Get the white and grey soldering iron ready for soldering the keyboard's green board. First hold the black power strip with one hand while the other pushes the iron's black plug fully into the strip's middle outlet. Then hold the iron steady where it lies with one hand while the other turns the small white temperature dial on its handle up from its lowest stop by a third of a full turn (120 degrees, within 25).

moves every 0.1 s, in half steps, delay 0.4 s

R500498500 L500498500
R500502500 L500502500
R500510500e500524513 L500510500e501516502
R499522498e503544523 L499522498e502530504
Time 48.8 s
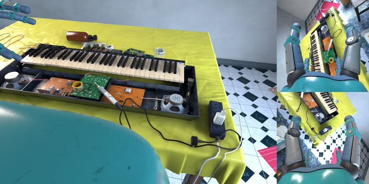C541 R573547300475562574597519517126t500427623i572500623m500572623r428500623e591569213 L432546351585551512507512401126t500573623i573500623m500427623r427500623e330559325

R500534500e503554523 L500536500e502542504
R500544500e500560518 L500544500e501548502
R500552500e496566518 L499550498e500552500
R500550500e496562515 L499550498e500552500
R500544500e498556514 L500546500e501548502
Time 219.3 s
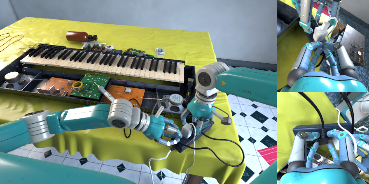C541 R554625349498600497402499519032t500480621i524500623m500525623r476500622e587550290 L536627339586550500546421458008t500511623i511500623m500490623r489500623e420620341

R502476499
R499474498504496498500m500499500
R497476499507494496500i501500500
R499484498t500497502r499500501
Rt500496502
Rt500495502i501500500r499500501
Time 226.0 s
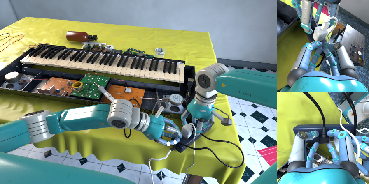C541 R554626350500600499401500516032t500478623i523500624m500524624r478500624e588551290 L536627339587550500546421458007t500511623i511500623m500490623r489500623e420620341

Rt500513493i480500490m500479490r519500490
Rt500512494i481500491
hold
R499494498
Rr517500492 Lm500490504
hold
R499494498
Lm500490504
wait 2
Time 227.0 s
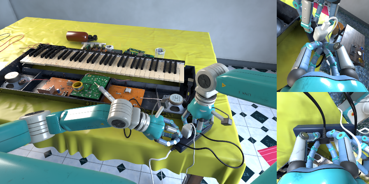C541 R555626350500600499401500516027t500482622i521500623m500522623r481500623e588551290 L536627339586550500546421458007t500511623i511500623m500490623r489500623e420620341

R501496497 L486482498
R503498496 L468458498
R503496496 L449438506m500498500
R503496496 L436436510m500506498
R513496498500496500500 L429438515m500508497
R526496498500490500500 L429442523502502499500
R536496500500484500500 L428456534504508500500
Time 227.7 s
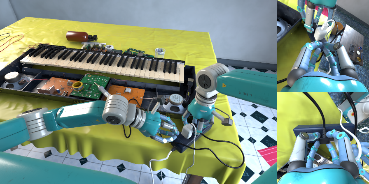C541 R555626349499600499401500516027t500482622i521500623m500522623r481500623e588551290 L527618340586550500546421458015t500511623i511500623m500482626r489500623e416618344

R540496504500482500500 L428470548506512499500
R539496511500478500500 L431486559510516497500
R537496515500474500500 L435496566513518498500
R537496520502472499500 L437502570513518498500e445502503
R536496522502472499500 L437502570513518498500e453504499
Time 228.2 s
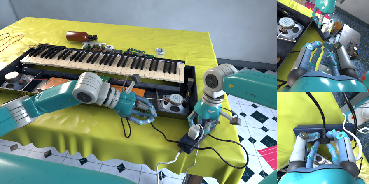C541 R563626350499600499400499504027t500482622i521500623m500522623r481500623e590553287 L508606350587549496542423453008t500511623i511500623m500489624r489500623e399613351

R532496524500472500500i482501491m501480491r517501491 L437502570513520498500e460500500
R530496528500470500500i482501491m501480491r517501491 L436502573513520498500e469496500
R529498530500470500500i481501491m501480491r517501491 L437502570514520497500e475496499
R527498531501472502500i481501491m501480491r517501492 L439502569515520499500e483492502
R522498531501472502500t500510495i481501491m501480491r517501492 L439502566513518500500
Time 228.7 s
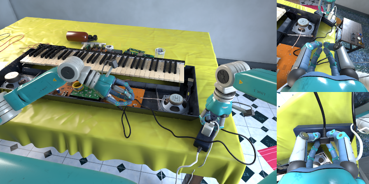C541 R572626355500600499402500480027t500482622i521500623m500522623r481500623e590555289 L492607367586549488532428439008t500511623i511500623m500489624r489500623e384612352

R522498531502474499500i481501491m501480491r517501492 L444500562513516498500
R519498529502478499500i481502491m501480491r517502492 L451500554510514497500
R514498522500480500500i481502491m501480491r517502492 L462500544508512498500
R508498512500488500500i482502492m501480491r517502492 L479498524504508500500
Ri482502491m501480490r517502491 L492498506503502501500
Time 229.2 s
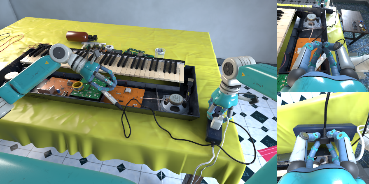C541 R580626364500600499411499455027t500482622i521500623m500522623r481500623e588558295 L475608386584549479519435426008t500511623i511500623m500489624r489500623e379610353

Ri482502492m501480491r516502492
Ri482502492m501480491r516502492
Ri482502492m501480491r516502492
Ri482502492m502480491r516502492
Rt500508497i486502494m501485494r513502494 L500496500498498501500
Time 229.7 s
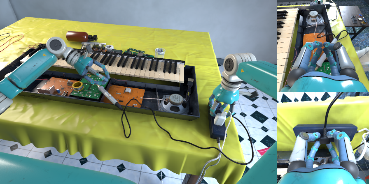C541 R581626367500600499415499448027t500482622i521500623m500522623r481500623e586559298 L469609392583550476514438423008t500511623i511500623m500489624r489500623e380607354

R501498497t500503499i495501498m500495498r504501498 L496498502485490505500
R503498496t500499500i501500500m500501500r499500500e499494498 L496502504467482510500
R503498496t500498500i502500500m500502500r498500500 L492504506455474514500
R501494497t500497500i503500500m500503500r497500500 L491504505449470515500
R502472499t500497500i503500500r497500500 L489506505447466515500
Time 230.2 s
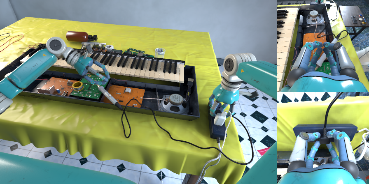C541 R581626367500600499415499448028t500481623i521500623m500522623r481500623e586559298 L469609392583550476518435426008t500511623i511500623m500489624r489500623e379607354

R501446502m500502500 L489504505446466516500
R501426506i501500500 L489504505446468516500
R500416513500498500500t500498500r498500500 L490504507446468516500
R488418515500486500500t500498500m500499500r498500500 L490504507446468516500
R474424515501474502500t500498500 L489504505446468516500
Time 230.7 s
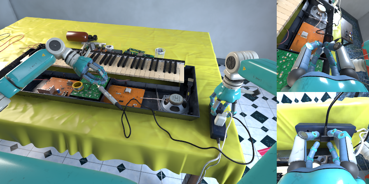C541 R582619367500600499415499447036t500477623i525500623m500526624r477500623e586557297 L466611395583550476545413478008t500511623i511500623m500489624r489500623e378606354

R463438512499464503500 L489504505447468515500
R457454508499456503500 L490504507452470515500
R458464506501458502500 L491504505457474513500
R466470504501466502500 L495502503465478511500
R480482501501480502500 L496500500480488505500
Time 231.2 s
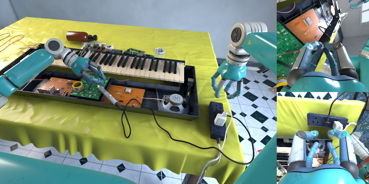C541 R576600371499600499429498430037t500475623i525500623m500526624r475500623e581551300 L463613397583550475555425537008t500511623i511500623m500489624r489500623e376604354

hold
R499498498t500499500 L501496497500500500500
hold
Ri501500500m500501500r499500500
Rt500493503i510500503m500507502r490500503
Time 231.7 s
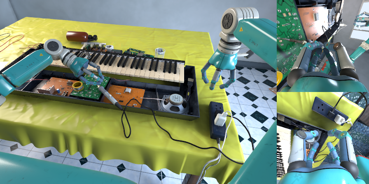C541 R570595372498600499445498416037t500475623i525500623m500525624r475500623e579549302 L462614398583549475553439558008t500511623i511500623m500489624r489500623e375604354

Rt500478505i533500503m500522504r467500503
Rt500466503i553500495m500537502r447500495
Rt500462498i558500485m500540498r442500485
Rt500473495i542500482r457500482
Rm500515496
Ri509500492
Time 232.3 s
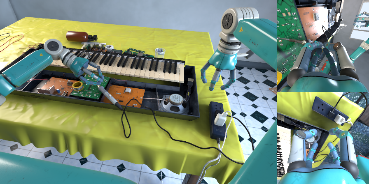C541 R570595372498600499445498417064t500461627i543500627m500538627r457500627e579549302 L462614398583550476553439558008t500511623i511500623m500489624r489500623e375603354

Rr496500496
Rt500499500
R497496499500498500500t500504501m500496500
R480498501500482500500t500514501m500488500 L499498498
R461500502499464503500t500513500e489496510 L499500498
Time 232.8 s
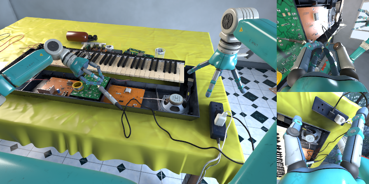C541 R570595372498600499445498417126t500428623i592500612m500572624r405500610e579549302 L462614397583549476553439558008t500511623i511500623m500489624r489500623e375603354

R448504504500452504500t500510499m500490499e487496513 L499502498
R440504506500444504500t500506499m500490499
R437504505500440504500t500505500m500489500 L500502500
R437502505500442504500t500505500m500488500
R437502505500442504500t500505500m500488499 L499500498
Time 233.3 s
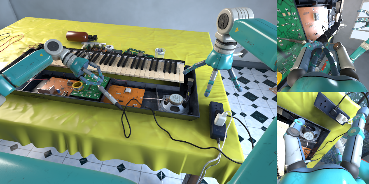C541 R564596373497600498461497408108t500440624i592500612m500561624r404500608e577548304 L462614397583549476553439558008t500511623i511500623m500489624r489500623e375604354

R436504506500440504500t500507500m500489496 L499500498
R437504505500442504500t500508500m500488492 L499502498
R437504505502442504500t500508500m500486489 L501502497
R436504506502440504500t500508498m500488492 L501500497
R436504506500440504500t500508495m500489495 L499500498
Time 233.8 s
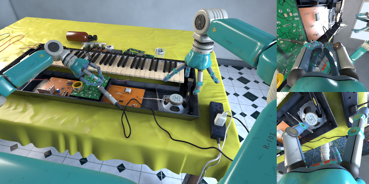C541 R545598375495600496522497403081t500449623i592500612m500543622r404500608e571550310 L462615398583549476553439558008t500511623i511500623m500489624r489500623e375604354

R437504505500442504500t500510492m500490498 L499502498
R437504505500442504500t500511490m500488499e463506525 L499502498
R437502505500442504500t500511493m500488500e461504524 L499500498
R436502506500442504500t500509496m500495500e459508525 L499500498
R437502505500440504500t500507499m500495500e457510526 L499500498
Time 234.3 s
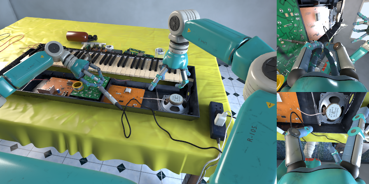C541 R528599377495600493571499430050t500463619i592500612m500526612r404500608e563552317 L462617398583549476553439558008t500511623i511500623m500489624r489500623e375605354

R437504505500440504500t500505499e455508523 L501502497
R437504505500442504500t500504500 L501500497
R436504506500442504500t500507500 L499502498
R433508505500444504500
R431516506500452504500t500505500 L499500498
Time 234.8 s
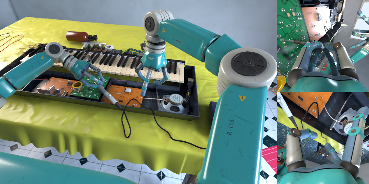C541 R512601379496600491596501474027t500475612i593500612m500516612r404500608e551554324 L462617398583549476553439558008t500511623i511500623m500489624r489500623e375605354

R428528505501470502500 L501500497
R428538505501486502500t500503498i503500497m500495497r500500501
R433542505501494502500t500503500i504500497m500500499 L499500498
R436542506t500503498i503500497m500496497 L499502498
R444536504t500501500m500502501
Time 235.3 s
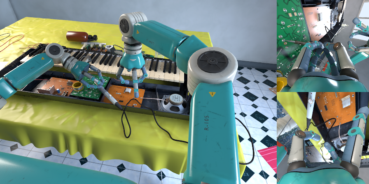C541 R494605381498599489597505523018t500483612i593500612m500514611r404500608e536559330 L462619398583549476553439558008t500511623i511500623m500489624r489500623e375606354

R454528503i503500497 L500500500
R475516499t500500501i502500498
Ri502500498
hold
Ri504500496
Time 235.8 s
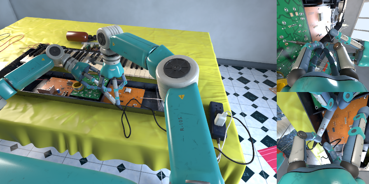C541 R477616383498599489596505527012t500487610i593500612m500512610r404500609e522566333 L462619398583549476553439558008t500511623i511500623m500489624r489500623e375606354

hold
L499500498
L499504498
L501506497
L501506497
L499508498
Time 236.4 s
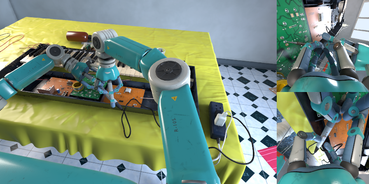C541 R475618383498599489596505527014t500487611i592500612m500513611r404500609e521566333 L462620398583549476553439558008t500511623i510500623m500489624r489500623e375606353

hold
L499506498
L499504498
hold
hold
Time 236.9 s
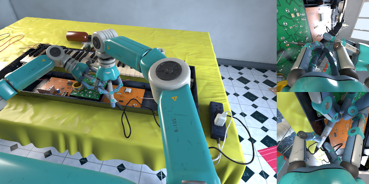C541 R475618383498599489596505527014t500487611i592500612m500513611r404500609e521566333 L462620398584549476553438558007t500511623i510500623m500490623r489500623e375607353

Lm500499500
Li502500501
L499502498
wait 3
R501502502
R504508504
R504510503 Li503500501
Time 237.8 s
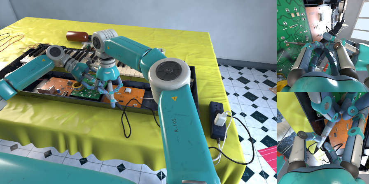C541 R475618383498599489596505527014t500487611i592500612m500513611r404500609e521566333 L462620398584549476553438558007t500511623i509500623m500490623r489500623e375607353

R502510499
R500508496 L499504498
R501506497
hold
R499500498
Li504500502m500499501
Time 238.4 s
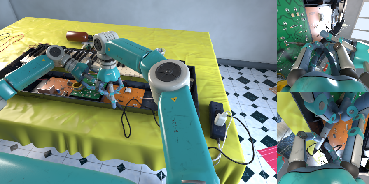C541 R475621383498599489596505527014t500487611i592500612m500513611r404500609e522568333 L462620398584549476553438558007t500511623i509500623m500490623r489500623e375607353

hold
hold
hold
R499498498t500504500m500496500
Rt500505500m500495500
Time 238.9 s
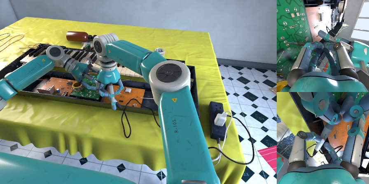C541 R475621383498599489596505527014t500487611i592500612m500513611r404500609e522568333 L462620398584549476553438558007t500511623i510500623m500490623r489500623e375607353

Rt500505500 Li504500502m500498501
Rt500505500m500495500
Rt500503500m500497500
Rt500504497i503500497m500493495
Rt500507493i501500499m500487489r503500503 Li504500502
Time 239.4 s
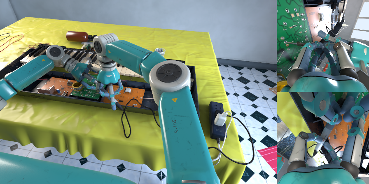C541 R475621383498599489596505527005t500491611i592500612m500510611r404500609e522568333 L462620398584549476553438558007t500511623i510500623m500490623r489500623e375607353

Rt500510490i498500502m500483484r506500505
Ri496500503m500483485r506500505
Rt500512491i496500503m500482485r506500504
Ri496500503r505500504
Ri496500502r506500504 Li505500502m500497501
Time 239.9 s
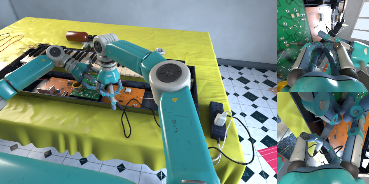C541 R475621383498599489596505527005t500491611i590500614m500510612r408500612e522568333 L462620398584549476553438558007t500511623i510500623m500490623r489500623e375607353

Ri498500502r506500504
hold
Ri496500502r504500502
hold
Ri497500502m500482484r503500502 Li505500501
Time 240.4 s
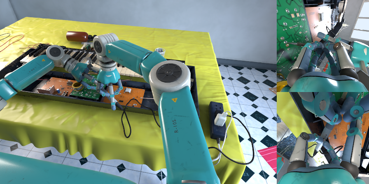C541 R475621383498599489596505527005t500492612i585500617m500510612r416500618e522568333 L462620398584549476553438558007t500511623i510500623m500490623r489500623e375607353

R500498500500502500500i497500502r504500502
R500498500501514497500
R499498498500528496500i499500500r501500500 L499502498i505500502
R499498498500538496500r501500500
R500498500500544496500r502500501 L499504498
R500498500500540496500i498500501r503500501
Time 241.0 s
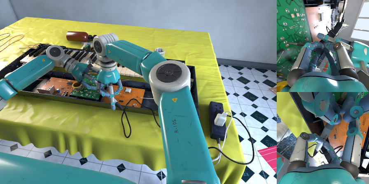C541 R475621383498599489597505525005t500492612i581500620m500510612r421500621e522568333 L462620398584549476553438558007t500511623i510500623m500490623r489500623e375607353

R500498500498530496500 Li505500503
R499498498499516498500
hold
hold
hold
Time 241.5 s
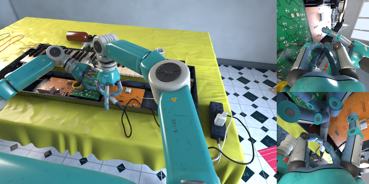C541 R475621383498599489599501488005t500492612i578500621m500510612r425500622e521567333 L462620397584549476553438558008t500511623i510500623m500490623r489500623e375607353

hold
R500498500499512498500
R500498500500526496500
R500498500500540496500
R500498500499554494500
R500498500498566492500
